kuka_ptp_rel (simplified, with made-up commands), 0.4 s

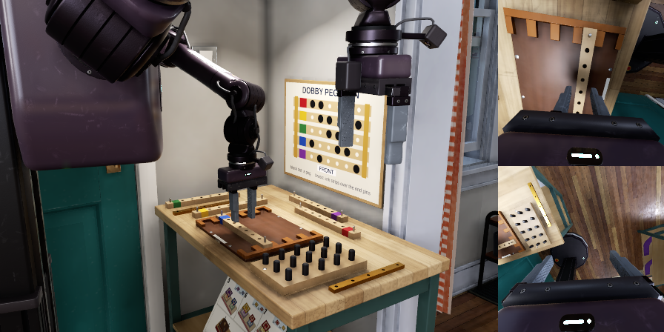R joints -41 134 58 123 -77 30 161, 400 -193 1131, 0 0 -100, 0 -100 0, 110. L joints 91 65 -118 121 -65 -14 -111, 352 267 879, 0 0 -100, -96 -29 0, 36. Torso joints 789. Base. Camera 69 -727 1252, 28 93 -24, 96 -29 -1

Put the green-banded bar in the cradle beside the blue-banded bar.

R: PTP_REL {A1 -0.03, A2 -0.02, A3 -0.05, A4 -0.06, A5 0.00, A6 -0.02, A7 -0.09}
L: PTP_REL {A1 0.70, A2 13.80, A3 1.36, A4 -1.67, A5 -1.50, A6 1.65, A7 4.58}
L: GRIP(37.3)
